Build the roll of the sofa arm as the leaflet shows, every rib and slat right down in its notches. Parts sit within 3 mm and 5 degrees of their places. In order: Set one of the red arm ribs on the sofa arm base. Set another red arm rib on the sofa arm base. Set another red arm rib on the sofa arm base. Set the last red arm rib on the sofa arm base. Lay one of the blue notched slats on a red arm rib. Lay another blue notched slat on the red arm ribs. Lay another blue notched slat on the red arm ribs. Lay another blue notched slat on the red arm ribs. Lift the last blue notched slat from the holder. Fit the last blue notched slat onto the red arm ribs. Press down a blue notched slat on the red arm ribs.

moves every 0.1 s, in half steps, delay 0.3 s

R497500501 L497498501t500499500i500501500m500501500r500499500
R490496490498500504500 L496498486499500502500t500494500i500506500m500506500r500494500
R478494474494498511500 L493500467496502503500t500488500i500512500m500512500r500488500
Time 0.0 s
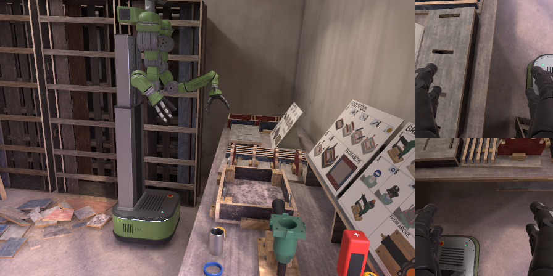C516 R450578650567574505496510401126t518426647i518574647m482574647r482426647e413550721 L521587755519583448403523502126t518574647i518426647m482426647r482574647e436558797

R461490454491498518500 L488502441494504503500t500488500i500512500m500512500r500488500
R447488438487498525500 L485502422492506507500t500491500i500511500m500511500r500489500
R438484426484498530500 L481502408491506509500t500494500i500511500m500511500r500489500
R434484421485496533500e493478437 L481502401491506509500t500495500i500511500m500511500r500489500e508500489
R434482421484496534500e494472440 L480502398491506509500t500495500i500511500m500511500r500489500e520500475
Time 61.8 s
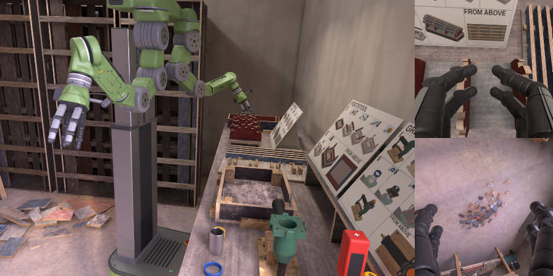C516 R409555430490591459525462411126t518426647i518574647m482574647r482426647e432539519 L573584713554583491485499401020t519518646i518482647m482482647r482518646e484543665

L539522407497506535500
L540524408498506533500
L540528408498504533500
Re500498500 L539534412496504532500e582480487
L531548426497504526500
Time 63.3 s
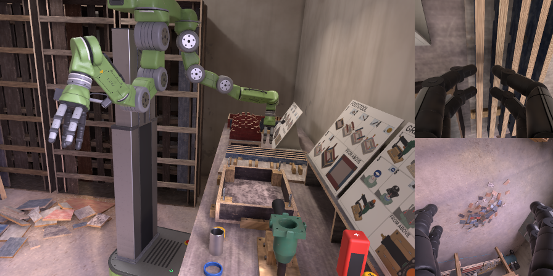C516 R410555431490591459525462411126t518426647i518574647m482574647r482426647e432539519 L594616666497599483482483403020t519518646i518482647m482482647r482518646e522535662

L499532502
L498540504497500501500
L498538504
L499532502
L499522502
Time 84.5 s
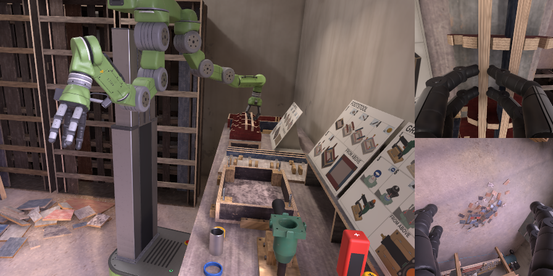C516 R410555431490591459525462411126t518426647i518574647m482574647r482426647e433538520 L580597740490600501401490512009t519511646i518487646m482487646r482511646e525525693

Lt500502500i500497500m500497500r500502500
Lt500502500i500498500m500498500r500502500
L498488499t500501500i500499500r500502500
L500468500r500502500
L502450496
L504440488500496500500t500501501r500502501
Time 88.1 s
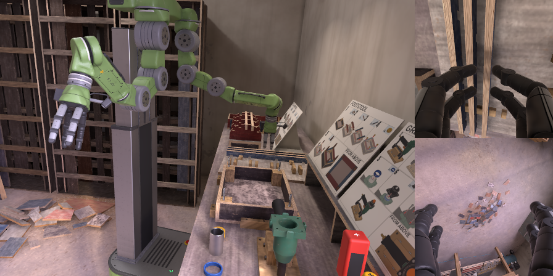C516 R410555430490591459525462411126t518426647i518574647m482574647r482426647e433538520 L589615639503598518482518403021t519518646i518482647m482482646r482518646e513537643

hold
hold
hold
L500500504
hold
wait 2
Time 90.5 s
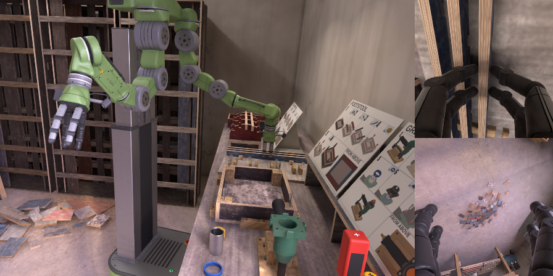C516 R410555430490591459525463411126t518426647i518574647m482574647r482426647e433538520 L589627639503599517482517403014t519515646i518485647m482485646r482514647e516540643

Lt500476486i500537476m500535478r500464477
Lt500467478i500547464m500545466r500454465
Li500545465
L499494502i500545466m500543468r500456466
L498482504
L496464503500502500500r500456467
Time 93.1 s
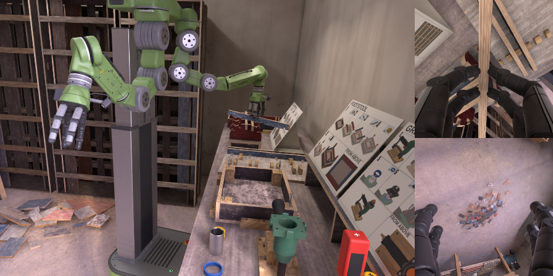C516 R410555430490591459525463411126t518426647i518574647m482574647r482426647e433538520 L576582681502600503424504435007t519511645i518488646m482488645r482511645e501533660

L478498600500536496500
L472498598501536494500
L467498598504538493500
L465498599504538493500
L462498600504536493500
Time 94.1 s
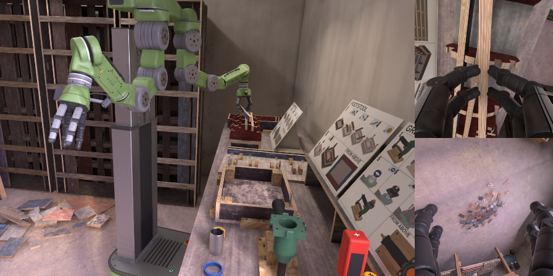C516 R410555431490591459525462411126t518426647i518574647m482574647r482426647e433538520 L563582733511599499401511499007t519511645i518488646m482488645r482511645e502535681

L497520501
L499504497
hold
hold
hold
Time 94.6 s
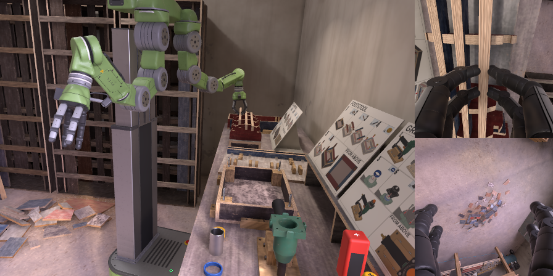C516 R410554431490591459525462411126t518426647i518574647m482574647r482426647e433538520 L559590742513599498402513512007t519511645i518488646m482488645r482511645e501539686

hold
hold
L498498499
hold
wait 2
L500506500500502500500
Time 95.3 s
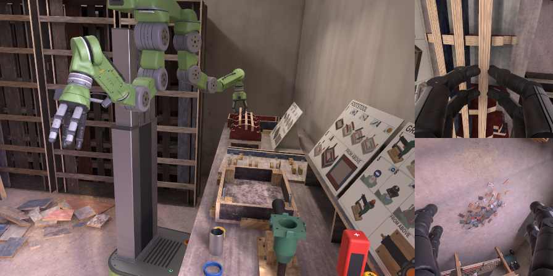C516 R410555431490591459525462411126t518426647i518574647m482574647r482426647e433538520 L559590742513599499401513512007t519511645i518488646m482488645r482511645e501539685

L502514501
L502518501
L502518501
L500518500
L498518499
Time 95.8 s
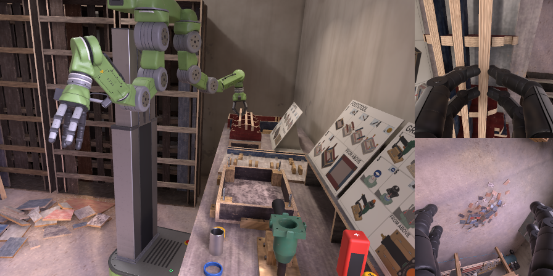C516 R410555431490591459525462411126t518426647i518574647m482574647r482426647e433538520 L560592742513599499402513512007t519511645i518488646m482488645r482511645e501539685

L498518499
L499514502
L499508502
hold
hold
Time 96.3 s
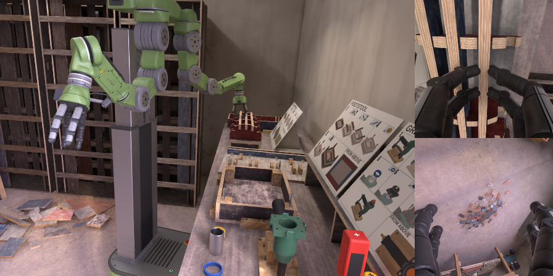C516 R410555431490591459525462411126t518426647i518574647m482574647r482426647e433538520 L560597742513599499402513512007t519511645i518488646m482488645r482511645e501541685

Lt500475486i500536478m500534479r500464478
Lt500491496i500514495m500513495r500486495
Lt500501500i500500501m500500501r500500501
Lt500501500i500499500m500499500r500501500
L497502501t500501499i500499499m500499499r500501499
Lt500502500i500499499m500499499r500501499
Li500499499m500499499r500501499
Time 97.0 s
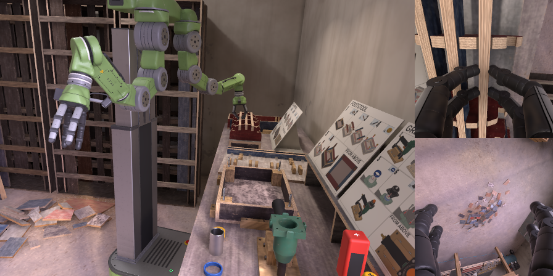C516 R410555431490591459525462411126t518426647i518574647m482574647r482426647e433538520 L560597742513599499402513512009t519513646i518487647m482487646r482513647e501541685

Lr500501500
L500496500
L497478501i500499500
L494458499
L493444496499502502500i500499500r500502500
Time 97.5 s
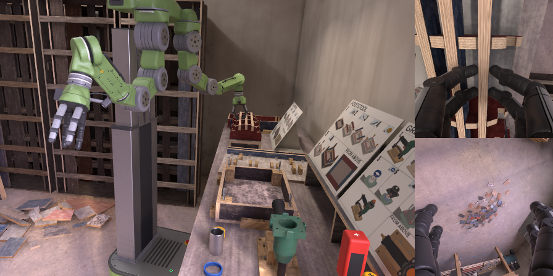C516 R410555431490591459525462411126t518426647i518574647m482574647r482426647e433538520 L560598742513599499402513512014t519515646i518485646m482485645r482515646e501541685

L498442487499508502500t500502500i500498500m500499501
L507462465500520500500i500498501m500498502r500503501
L517488443498532499500t500502501
L524502434498538499500
L525504432498538499500m500499500
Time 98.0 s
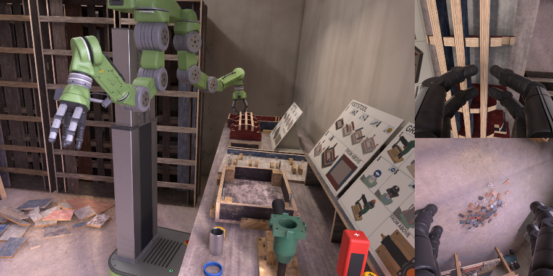C516 R410555431490591459525462411126t518426647i518574647m482574647r482426647e433538520 L559587741512599499402512515016t519516646i518484646m482484645r482516646e501538685

L525504432498538499500t500501500
L523504433498538499500
L523504433498538499500
L524502434498536499500
L524504434497536501500
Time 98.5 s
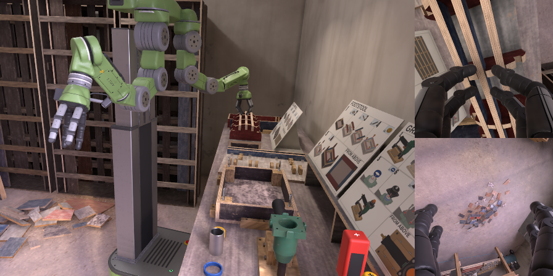C516 R410555431490591459525462411126t518426647i518574647m482574647r482426647e433538520 L566586724512599495412513545020t519518647i518482647m482482647r482518647e501539678

L524504434497538501500
L524504434498538499500
L524502434498538499500
L523502433496538498500
L523502433496538498500
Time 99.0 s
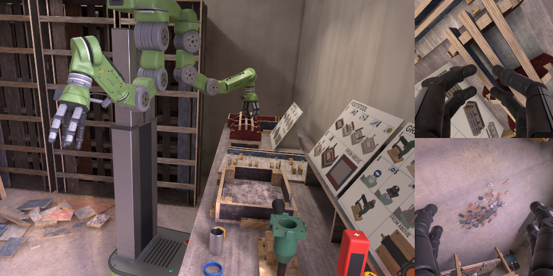C516 R410555430490591459525462411126t518426647i518574647m482574647r482426647e433538520 L573587706509599490433514573021t519518647i518482647m482482647r482518647e503540672

L524504434498538499500
L524504434498538499500
L524504434497536501500
L525502432498536499500
L523504433498538499500
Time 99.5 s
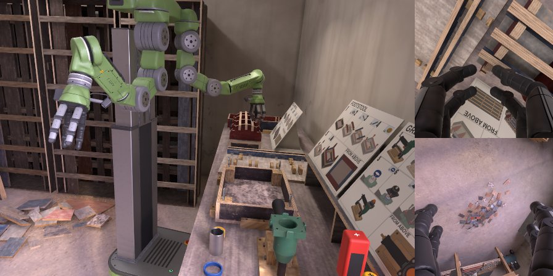C516 R410555430490591459525462411126t518426647i518574647m482574647r482426647e433538520 L580588687506599486462515591021t519519647i518482647m482482647r482518647e507540667

L523506433498538499500
L524514434496536498500
L523530437496534498500
L517556452498528499500
L511578467498520499500
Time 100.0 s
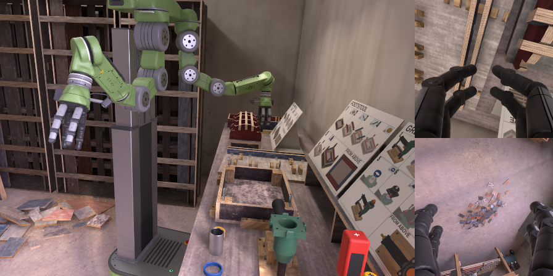C516 R410555430490591459525462411126t518426647i518574647m482574647r482426647e433538520 L587590669500599484496516599021t519519647i518482647m482482647r482518647e513539662

L505586482498510499500
L501582494500504500500
L499564502
L498544504
L498522504
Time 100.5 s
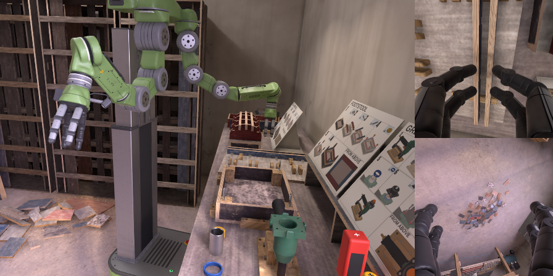C516 R410555430490591459525463411126t518426647i518574647m482574647r482426647e433538520 L592606657496598483518518597021t519518647i518482647m482482647r482518647e518543658

hold
hold
hold
L499516502499500497500
L501534503
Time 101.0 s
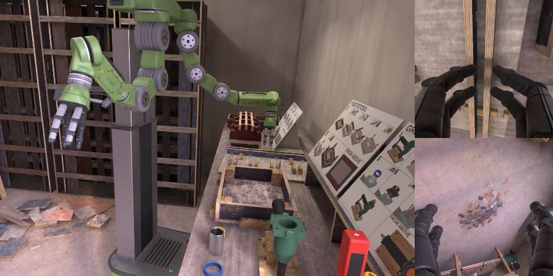C516 R410555430490591459525462411126t518426647i518574647m482574647r482426647e432538520 L592616657496598483518518597021t519518647i518482647m482482647r482518647e519545658

L500542504
L500538504
L499532502
L499522502
L497512501501500498500
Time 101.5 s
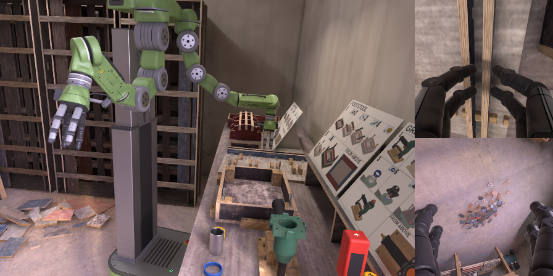C516 R410555430490591459525462411126t518426647i518574647m482574647r482426647e433538520 L593622657497598483518518597021t519518647i518482647m482482647r482518647e520546658

L499502502
hold
hold
Lt500497500i500503500m500503500r500497500
Lt500495500i500505500m500505500r500495500
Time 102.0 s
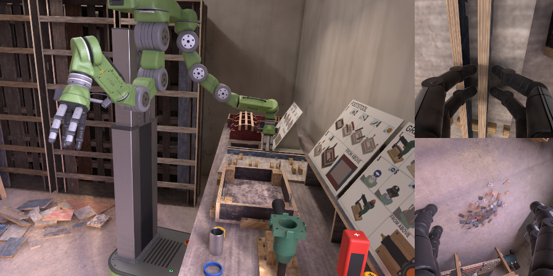C516 R410555430490591459525462411126t518426647i518574647m482574647r482426647e432538520 L593627657497599483518517597021t519518647i518482647m482482647r482518647e520546658

Li500505500m500505500r500494500
Lt500495500i500505500m500505500r500494500
Lt500495500i500501500m500503500r500499500
Lt500499500i500503499m500503499r500497499
Lt500487493i500522489m500522489r500478489
Lt500475484i500539475m500538475r500462475
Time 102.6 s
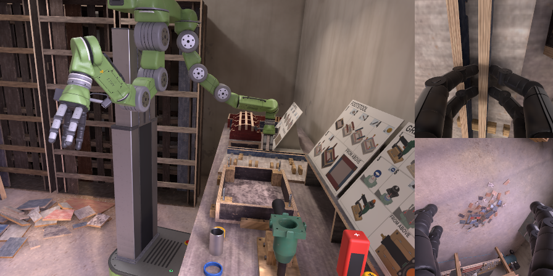C516 R410555430490591459525462411126t518426647i518574647m482574647r482426647e433538520 L593627657497599483518517597012t519514647i518485647m482485647r482514647e520546658

Lt500466477i500547464m500546464r500453463
Lt500467478i500545466m500545466r500454464
L499494502t500468479
L497480501r500455465
L495464502
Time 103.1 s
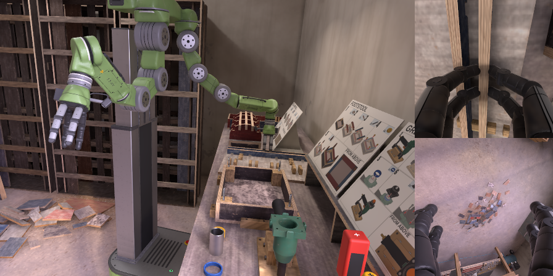C516 R410555430490591459525462411126t518426647i518574647m482574647r482426647e433538520 L593627657497599483518517597007t519511645i518488646m482488645r482512646e520546658

L485446503500498500500
L473430504498494499500e466510500
L459416508497492501500e457510500
L451406510499492502500
L451402510499492502500
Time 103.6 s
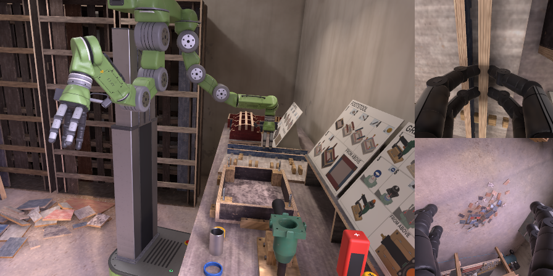C516 R410555430490591459525462411126t518426647i518574647m482574647r482426647e432538520 L592620657498599483518517597007t519511645i518488646m482488645r482511646e517547658

L450404512499490502500
L449406518498486504500
L450414530498482504500
L457436550496474503500
L464462567495466502500
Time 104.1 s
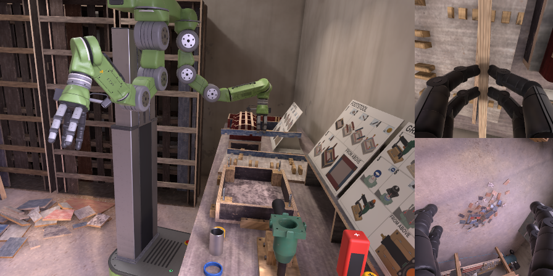C516 R410555430490591459525462411126t518426647i518574647m482574647r482426647e433538520 L580596659501598483510517598007t519511645i518488646m482488645r482511646e504547658

L470484577495462502500
L476496578497462501500
L479500577497462501500
L482498576497462501500
L480500575497460501500
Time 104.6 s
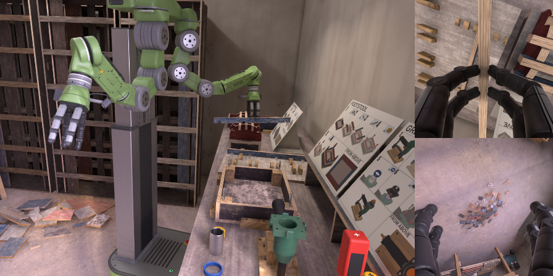C516 R410555430490591459525462411126t518426647i518574647m482574647r482426647e433538520 L569582672505598480485520597007t519511645i518488646m482488645r482511646e496541660

L477500576498462499500
Re500498500 L477500576498462499500e492508519
L480498575498462499500
L480498575499462497500
L480498575501462498500
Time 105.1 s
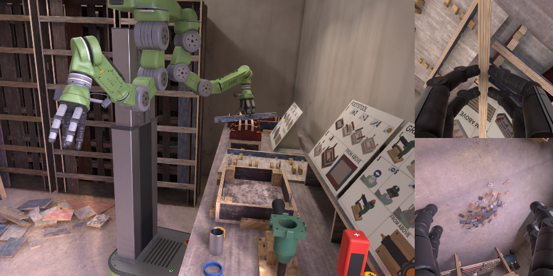C516 R410555430490591459525462411126t518426647i518574647m482574647r482426647e433538520 L563582692513597480452523585007t519511645i518488646m482488645r482511646e493541665

L478500574501462498500
L480498575499462497500
L480498575499462497500
L478500574499462497500
L479500573499462497500
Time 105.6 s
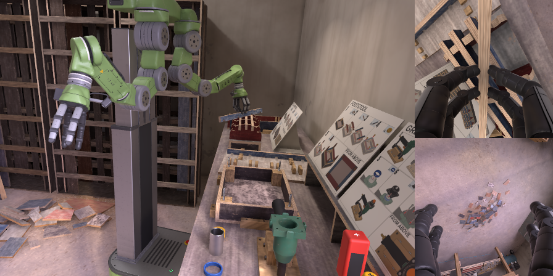C516 R410555431490591459525462411126t518426647i518574647m482574647r482426647e433538520 L558582712520597485426525562007t519511645i518488646m482488645r482511646e491542671

L481500574499462497500
L481500574499462497500
L481506569501464498500
L485528553501472498500m500544468
L490550531501484498500
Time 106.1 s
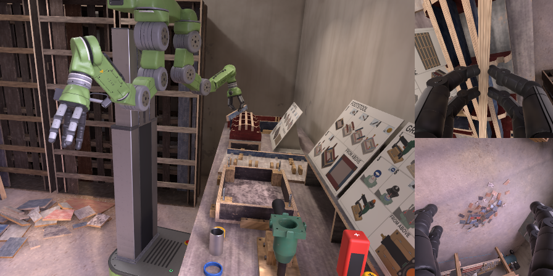C516 R410555431490591459525462411126t518426647i518574647m482574647r482426647e433538520 L552582732527596491410528532007t519511645i518488646m482488645r482511646e491541678

L495554513501492498500
L498542504
L501522498502500501500
L499506497
hold
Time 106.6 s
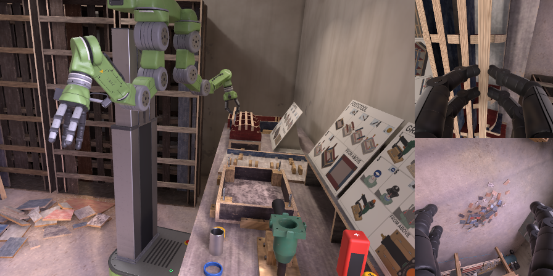C516 R410555431490591459525462411126t518426647i518574647m482574647r482426647e433538520 L549591744529596497405530512007t519511645i518488646m482488645r482511646e490543682

hold
L500508500
L500518500
L503522499499500502500
L503522499
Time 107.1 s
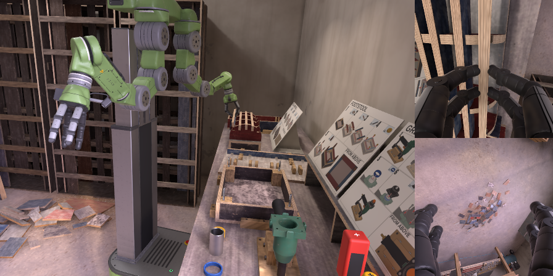C516 R410555431490591459525462411126t518426647i518574647m482574647r482426647e433538520 L549594744529596497405529512007t519511645i518488646m482488645r482511646e490544681

L504520500
L503518499
L500516500
L498514499
L498510499
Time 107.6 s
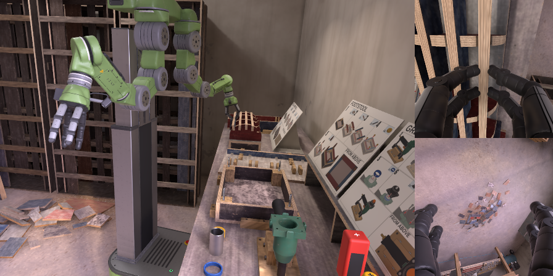C516 R410555431490591459525462411126t518426647i518574647m482574647r482426647e433538520 L550599744528596497405528512007t519511645i518488646m482488645r482511646e490546681

hold
hold
Lt500483491i500526487m500525487r500473486
Lt500501500i500501500m500501500r500499500
Li500499500m500499500r500501500
